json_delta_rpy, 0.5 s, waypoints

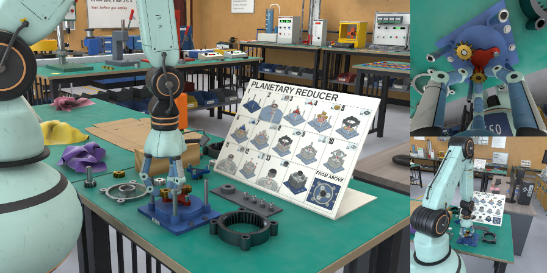R 300 -72 64, 0 1 -100, -85 -53 0, 25, tips 0 -21 146, 18 10 146, -18 10 146. Base. Camera -235 -821 452, 63 73 -27, 75 -66 0

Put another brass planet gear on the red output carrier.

{"arm": {"position": {"x": 0.0, "y": 0.0, "z": -4.0}, "rotation": {"roll": 0.0, "pitch": 0.0, "yaw": 0.1}, "grip": 0.22, "thumb": {"thumb_x": 0.0, "thumb_y": -4.5, "thumb_z": 0.3}, "index": {"index_x": 3.2, "index_y": 1.9, "index_z": 0.3}, "middle": {"middle_x": -3.3, "middle_y": 1.9, "middle_z": 0.3}}, "base": {"forward": -0.3, "left": 0.1, "turn_left": 0.0}}
